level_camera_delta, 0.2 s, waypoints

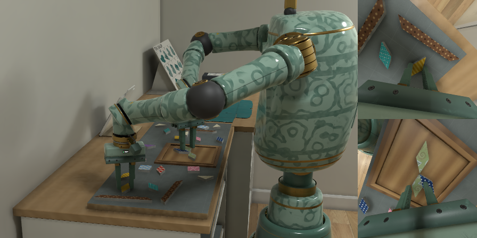R 34 548 1625, 0 100 -1, -82 0 -57, 31. L -151 555 1291, -1 100 0, -97 -1 -23, 25. Base. Camera 594, 0 27 96, 100 -1 0

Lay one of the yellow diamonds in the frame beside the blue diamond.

R503487503501500501504 L503487506500501500496 B500500500
